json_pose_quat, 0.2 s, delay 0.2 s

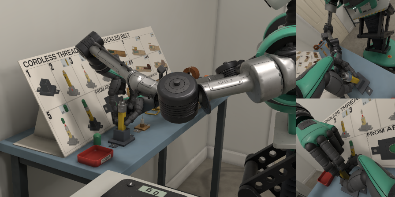R 524 132 65, 2 90 -43, 100 -3 -1, 14, tips 16 32 124, 24 62 125, 7 61 125, -10 43 56, -22 42 51. L 524 139 119, 1 0 -100, 54 84 0, 38, tips 15 -21 124, 24 -73 125, 6 -73 125, -10 -40 66, -21 -39 60. Camera 92 1262 530, 28 -91 -31, -95 -31 3
{"right": {"position": [0.524, 0.132, 0.065], "rotation": [0.374, -0.609, -0.588, -0.378], "gripper": 0.014, "thumb": [0.016, 0.032, 0.124], "index": [0.024, 0.062, 0.125], "middle": [0.007, 0.061, 0.125], "ring": [-0.010, 0.043, 0.056], "little": [-0.022, 0.042, 0.051]}, "left": {"position": [0.524, 0.139, 0.119], "rotation": [0.004, 0.282, 0.960, 0.001], "gripper": 0.038, "thumb": [0.015, -0.021, 0.124], "index": [0.024, -0.073, 0.125], "middle": [0.006, -0.073, 0.125], "ring": [-0.010, -0.040, 0.066], "little": [-0.021, -0.039, 0.060]}}

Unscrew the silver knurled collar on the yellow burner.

{"right": {"position": [0.523, 0.132, 0.062], "rotation": [0.373, -0.609, -0.589, -0.377], "gripper": 0.000, "thumb": [0.015, 0.058, 0.114], "index": [0.022, 0.048, 0.120], "middle": [0.006, 0.047, 0.119], "ring": [-0.010, 0.044, 0.055]}, "left": {"position": [0.524, 0.138, 0.119], "rotation": [0.004, 0.279, 0.960, 0.001], "gripper": 0.025, "thumb": [0.015, -0.030, 0.124], "index": [0.024, -0.065, 0.125], "middle": [0.006, -0.064, 0.125], "ring": [-0.010, -0.041, 0.065], "little": [-0.021, -0.038, 0.059]}}
